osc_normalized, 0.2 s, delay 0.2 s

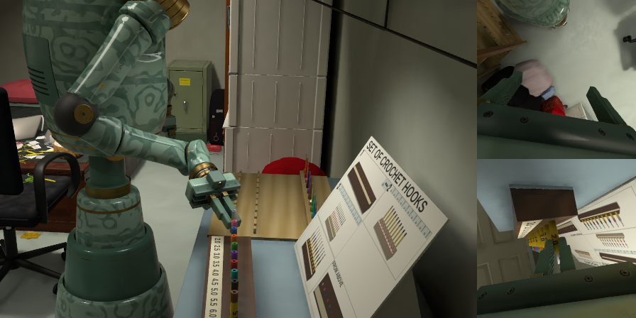R 45 -508 87, -13 -90 -41, 99 -14 0, 10. L 300 211 20, 0 0 -100, 0 100 0, 110. Base. Camera -597 -1326 566, 59 74 -31, 78 -62 2

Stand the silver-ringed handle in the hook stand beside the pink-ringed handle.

[0.000, -0.001, -0.002, 0.000, 0.000, 0.000, 0.99, 0.000, 0.000, 0.000, 0.000, 0.000, 0.000, -1.00, 0.000, 0.000, 0.000]
